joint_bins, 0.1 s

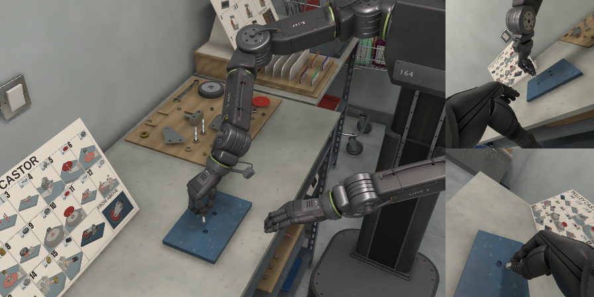R joints 71 54 -97 77 45 -47 72, 609 -389 78, 0 0 -100, 91 -42 -1, 0, tips 13 33 104, 19 41 105, 5 46 105, -8 34 52, -18 34 47. L joints 73 1 -101 55 101 -19 -23, 589 -167 119, 12 -27 -96, -41 87 -29, 81, tips 13 10 103, 18 -89 104, 3 -90 105, -11 -90 102, -24 -88 86. Torso joints 840. Base. Camera 1316 101 938, -68 -41 -61, -52 85 0

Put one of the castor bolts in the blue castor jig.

129 125 125 125 129 130 130 0 128 128 128 128 128 128 128 128 128 128 128 128 128 128 128 128 128 128 128 128 128 128 255 128 128 128 128 128 128 128 128 128 128 128 128 128 128 128 128 128 128 128
